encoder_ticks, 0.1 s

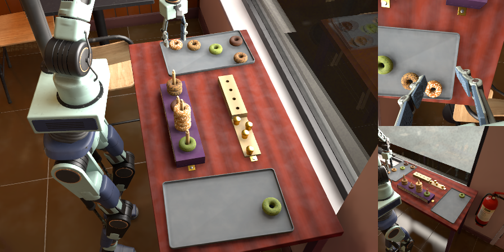R joints -74 43 -28 98 26 47 93, 337 412 110, -1 -2 -100, -86 -51 1, 70. Torso joints 436. Base. Camera 359 -908 1113, 2 64 -76, 100 -4 -1
1210,2540,1732,3158,2340,2579,3111,70,436,0,0,2048

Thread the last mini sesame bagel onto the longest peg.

1204,2607,1746,3055,2349,2607,3153,70,436,0,0,2048
